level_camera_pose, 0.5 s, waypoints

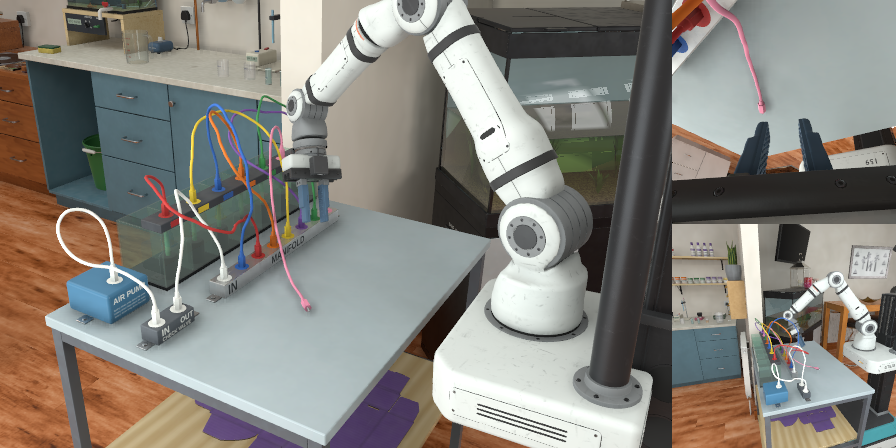R -31 540 1212, 9 86 -51, 90 15 42, 29. Camera 671, 1 42 91, 100 -2 0
R492635553509586449590515542029

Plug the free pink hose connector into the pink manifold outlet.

R488656525516565426598499520029
